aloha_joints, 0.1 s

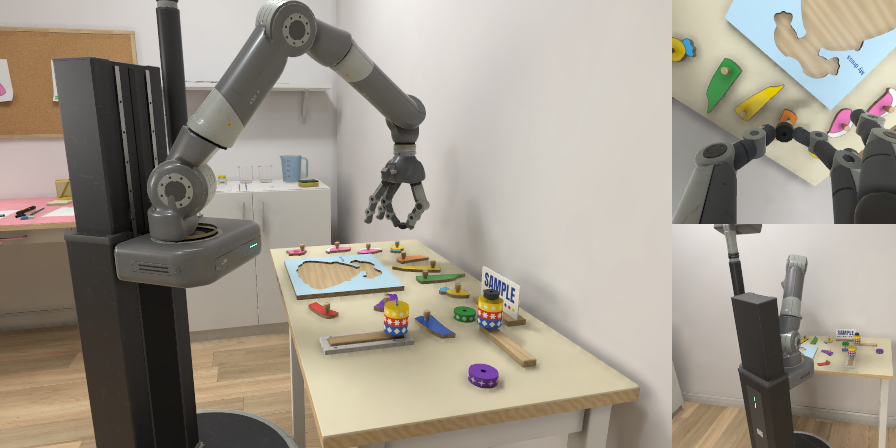R joints -22 30 30 96 -36 68 -117, 461 398 128, 1 1 -100, -92 40 0, 22, tips 0 -23 175, 30 95 176, 0 22 177, -30 97 176. Torso joints 624. Base. Camera 653 -795 396, -30 93 -23, 95 31 -1
[-0.383, 0.525, 0.527, 1.675, -0.629, 1.191, -2.049, 0.14, 0.000, -0.023, 0.175, 0.030, 0.095, 0.176, 0.000, 0.022, 0.177, -0.030, 0.097, 0.176, 0.624, 0.000, 0.000, 0.000]

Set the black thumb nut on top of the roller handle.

[-0.258, 0.445, 0.534, 1.796, -0.582, 1.141, -2.138, 0.05, 0.000, -0.014, 0.173, 0.030, 0.095, 0.176, 0.000, 0.010, 0.173, -0.030, 0.098, 0.175, 0.624, 0.000, 0.000, 0.000]
